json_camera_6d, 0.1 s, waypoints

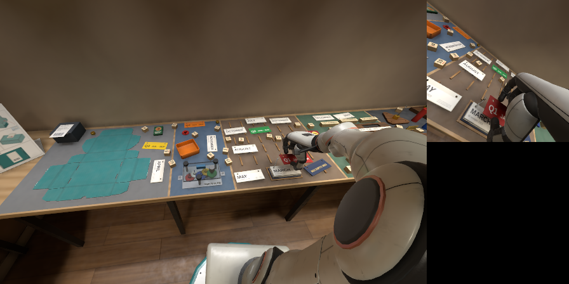R 347 78 728, 4 69 72, -9 -72 69, 29, tips 22 32 158, 23 101 159, 9 64 89, -14 61 80, -31 59 73. Base. Camera 1433, 0 -72 -69
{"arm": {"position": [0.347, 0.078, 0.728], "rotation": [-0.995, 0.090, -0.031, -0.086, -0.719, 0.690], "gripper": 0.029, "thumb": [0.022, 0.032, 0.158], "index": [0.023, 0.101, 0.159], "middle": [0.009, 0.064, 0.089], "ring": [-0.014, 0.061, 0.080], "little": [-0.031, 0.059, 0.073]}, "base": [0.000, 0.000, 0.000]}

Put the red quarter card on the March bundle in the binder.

{"arm": {"position": [0.334, 0.079, 0.725], "rotation": [-0.995, 0.090, -0.031, -0.086, -0.719, 0.690], "gripper": 0.014, "thumb": [0.022, 0.038, 0.155], "index": [0.024, 0.094, 0.157], "middle": [0.009, 0.064, 0.089], "ring": [-0.014, 0.061, 0.079], "little": [-0.030, 0.059, 0.073]}, "base": [0.000, 0.001, 0.000]}
